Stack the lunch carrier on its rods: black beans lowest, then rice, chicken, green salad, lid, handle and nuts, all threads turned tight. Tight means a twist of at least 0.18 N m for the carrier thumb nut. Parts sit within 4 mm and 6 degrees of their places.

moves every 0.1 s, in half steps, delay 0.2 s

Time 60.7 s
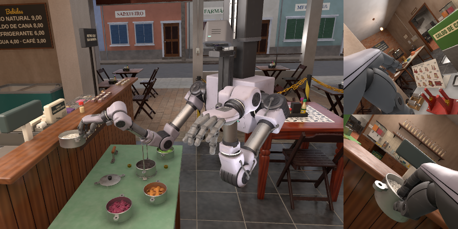C518 R387619532452588499412452500000t515541624i521554625m505552624r489555622l471550610e485643561 L519577405459582461563557553096t515512623i526395624m505394625r484394622l460398603e557629452

hold
hold
B498502500
R500498500500500502500 B493507500
B485514500
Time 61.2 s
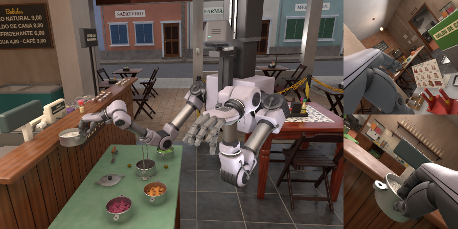C518 R387618532452588500412452501000t515540624i521554626m505552624r489555622l471550610e484642561 L519577405459582461563557553096t515512623i526395624m505394625r484394622l460398603e557629452

B477522500
B471529500
B465535500
B460540500
B456543500
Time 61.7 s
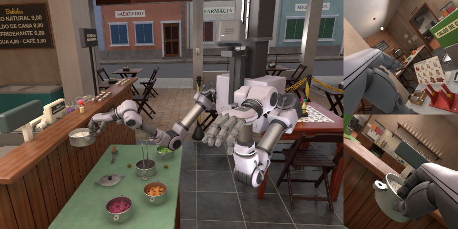C518 R405618531452588500412452501000t515540624i521554626m505552624r489555622l471550610e503642559 L537577403459582461563557553096t515512623i526395624m505394625r484394622l460398603e576629450

B454545501
B454546501
B454546500
B456544500
B459541500
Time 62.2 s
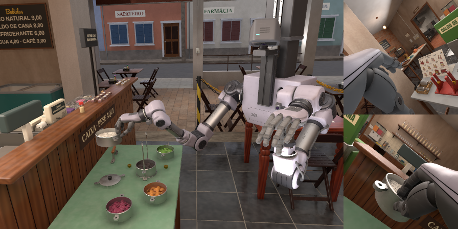C518 R441618527452588500412452501000t515540624i521554626m505552624r489555622l471550610e538642556 L573577400459582460563557553096t515512623i526395624m505394625r484394622l460398603e611629447

B463537500
B467532500
Rt503531484i498480490r501493497 B473527500
B480520500
B488512500
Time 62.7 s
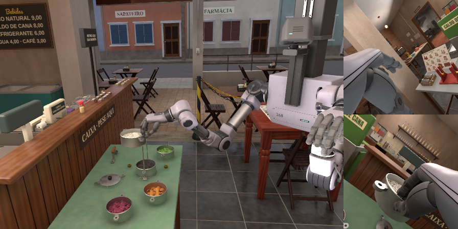C518 R469618525452588500412452501000t515540624i521554626m505552624r489555622l471550610e566642553 L601577397459582461563557553096t515512623i526395624m505394625r484394622l460398603e639629444

B495505500
hold
hold
hold
hold
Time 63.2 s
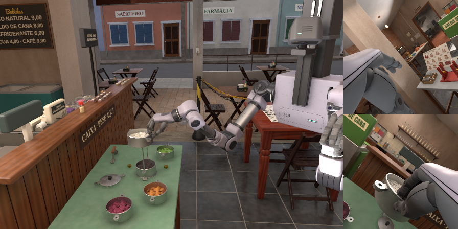C518 R473618524452588500412452501000t515540624i521554625m505552624r489555622l471550610e570642553 L605577397459582461563557553096t515512623i526395624m505394625r484394622l460398603e643629444

R496498519500508502500
R492498539500518502500
R488498558500526502500
R486498570502530500500
R485498576502534500500
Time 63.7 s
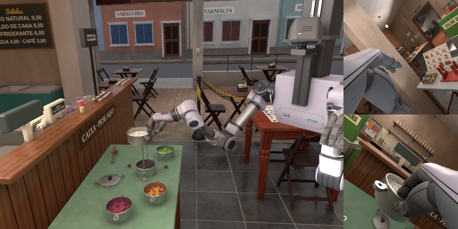C518 R472618532452587506413452511000t515540624i521554625m505552624r489555622l471550610e569642556 L605577397459582461563557553096t515512623i526395624m505394625r484394622l460398603e643629444

R483496578502536502500
R485496576502534502500
R485498576500534500500
R483504576500536500500
R483512576502536502500
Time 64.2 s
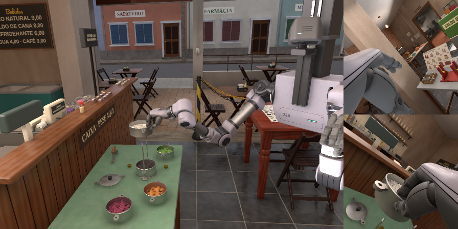C518 R468618554457588521421452538000t515540624i521554625m505552624r489555622l471550610e563639564 L605577397459582461563557553096t515512623i526395624m505394625r484394622l460398603e643629444

R487538566502530502500
R490566555502524500500
R494584535502516500500
R496584515
R498566502
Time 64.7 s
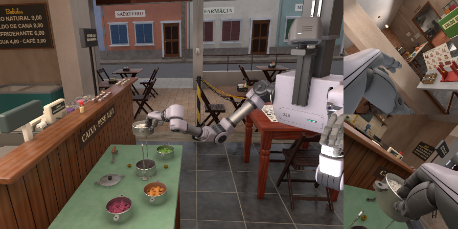C518 R465632571464588532433452557000t515540624i521554625m505552624r489555622l471550610e563641573 L605577397459582461563557554096t515512623i526395624m505394625r484394622l460398603e643629444

R500544500
R500520500
R500506500
Rt503530485m500493496r501492496
hold
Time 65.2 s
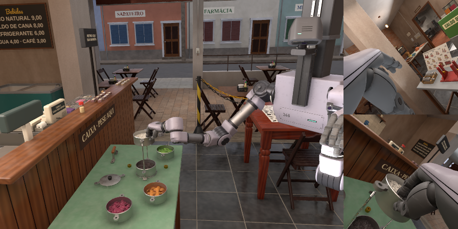C518 R465643571464588532433452557000t515540624i521554625m505552624r489555622l471550610e567644575 L605577397459582461563557553096t515512623i526395624m505394625r484394622l460398603e643629444

hold
hold
R498496498502502500500
hold
hold
